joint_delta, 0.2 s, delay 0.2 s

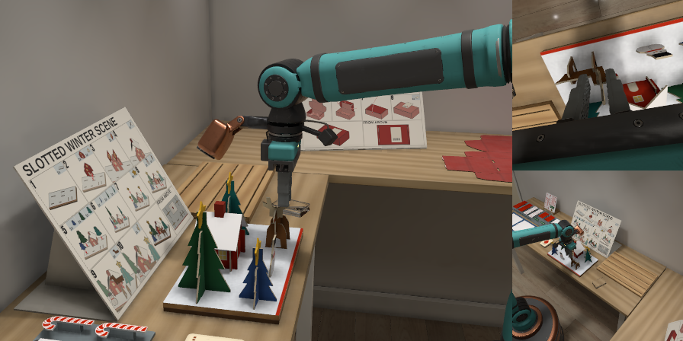R joints 1 -15 117 0 79 -16, 496 -10 135, 0 0 -100, -25 97 0, 22. Base. Camera 104 933 548, 41 -85 -33, -90 -43 0

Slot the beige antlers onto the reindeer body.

R510470430500601490538 B500500500
